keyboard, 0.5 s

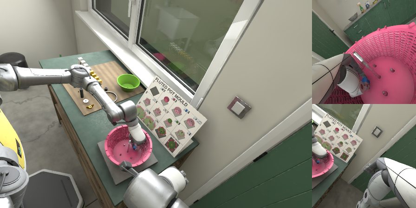R 135 535 170, 0 100 0, 79 0 62, 104, tips 9 -10 133, 25 112 135, 6 113 135, -11 113 131. L 63 825 468, 4 100 -2, -69 4 73, 2, tips 17 -38 133, 17 -64 135, 7 -48 68, -11 -47 60. Base. Camera 867, 15 70 70, 98 -22 0

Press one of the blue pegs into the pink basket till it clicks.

L> r4 x2 thumb -4 30 15 index -6 -31 17
